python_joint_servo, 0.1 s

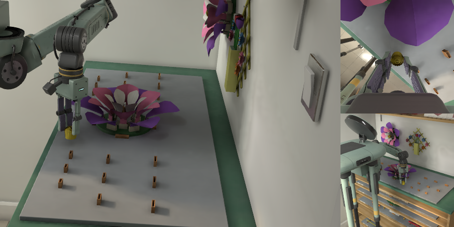R joints -46 111 67 142 -120 -87 -148, 450 -146 66, 0 0 -100, 75 -66 0, 31. Torso joints 575. Base. Camera 668 -1512 695, 4 92 -39, 100 -1 8
arm.servo_j([-0.798, 1.932, 1.170, 2.480, -2.101, -1.516, -2.586])
arm.gripper.move(0.031)
torso.move(0.575)
base.move(0.000, 0.000, 0.000)

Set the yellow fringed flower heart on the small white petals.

arm.servo_j([-0.818, 1.959, 1.053, 2.408, -2.207, -1.596, -2.560])
arm.gripper.move(0.025)
